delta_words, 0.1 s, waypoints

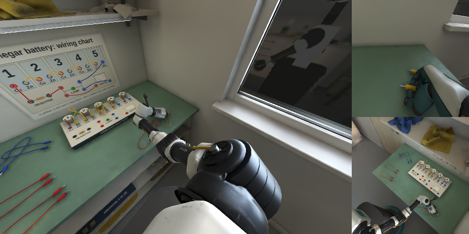R -109 637 646, -11 87 47, 97 0 22, 1, tips 18 34 106, 19 58 107, 6 43 67, -9 40 59, -21 40 54. Base. Head -50 45. Camera 1483, 1 72 70, 100 -1 0

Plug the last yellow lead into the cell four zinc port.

R down 1 tipaway 0 close 1t500508496i501492496m500500497r499501498l500500499 B500500500 E503500
